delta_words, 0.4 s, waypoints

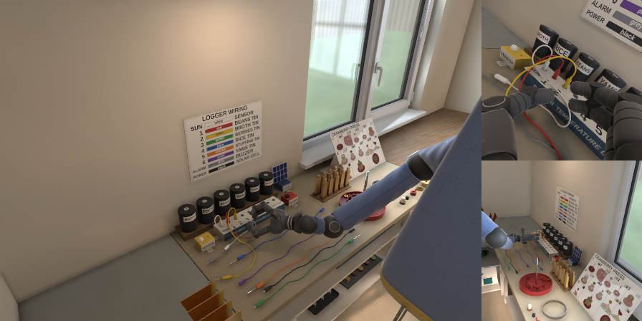R 20 848 1069, -86 24 46, 33 -42 84, 22, tips 0 -23 158, 15 22 160, -15 22 160. Base. Camera 937, -1 46 89, 100 3 0

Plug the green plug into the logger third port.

R right 6 up 24 near 63 tipaway 27 ccw 15 tipright 29 open 1t500500500i500500500m500500500 B500500500
